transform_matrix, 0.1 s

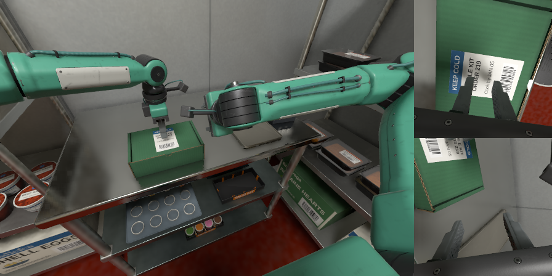R 557 -165 178, 80 5 -59, 59 2 80, 60. L 621 -23 108, 0 0 -100, -100 -3 0, 28. Base. Head -18 40. Camera 136 -27 467, 73 -24 -65, -31 -95 0
right matrix: -0.046 0.593 0.804 0.557 0.999 0.016 0.045 -0.165 0.014 0.805 -0.593 0.178; gripper: 0.060
left matrix: 0.030 -1.000 -0.002 0.621 -1.000 -0.030 0.001 -0.023 -0.001 0.002 -1.000 0.108; gripper: 0.028
base: 0.000 0.000 0.000
head: -0.313 0.698

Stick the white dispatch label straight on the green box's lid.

right matrix: -0.044 0.673 0.739 0.564 0.999 0.018 0.044 -0.208 0.017 0.740 -0.673 0.190; gripper: 0.070
left matrix: 0.029 -1.000 -0.005 0.594 -1.000 -0.029 0.000 -0.024 0.000 0.005 -1.000 0.102
